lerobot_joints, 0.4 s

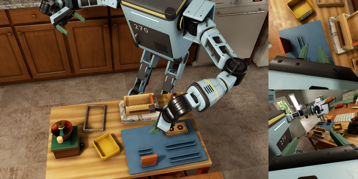R joints 45 70 -5 113 -34 70 -52, 403 -264 350, 4 98 -20, 99 -7 -13, 110. L joints 97 59 -78 84 -75 69 -53, 564 329 122, 13 -45 -88, -96 -29 1, 32. Torso joints 438. Base. Camera 1190 671 1081, -57 -41 -71, -58 81 0
{"right_j1.pos": 44.9, "right_j2.pos": 70.1, "right_j3.pos": -5.2, "right_j4.pos": 113.1, "right_j5.pos": -34.0, "right_j6.pos": 69.9, "right_j7.pos": -52.3, "right_grip.pos": 100, "left_j1.pos": 97.1, "left_j2.pos": 59.1, "left_j3.pos": -78.5, "left_j4.pos": 84.0, "left_j5.pos": -75.3, "left_j6.pos": 69.2, "left_j7.pos": -53.3, "left_grip.pos": 29, "t1.pos": 438.4, "forward.pos": 0.0, "left.pos": 0.0, "turn_left.pos": 0.0}

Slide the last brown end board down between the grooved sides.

{"right_j1.pos": 44.8, "right_j2.pos": 70.1, "right_j3.pos": -5.2, "right_j4.pos": 113.1, "right_j5.pos": -34.0, "right_j6.pos": 69.9, "right_j7.pos": -52.3, "right_grip.pos": 100, "left_j1.pos": 97.4, "left_j2.pos": 57.5, "left_j3.pos": -78.7, "left_j4.pos": 78.0, "left_j5.pos": -79.8, "left_j6.pos": 63.5, "left_j7.pos": -40.0, "left_grip.pos": 29, "t1.pos": 438.6, "forward.pos": 0.0, "left.pos": 0.1, "turn_left.pos": 0.0}
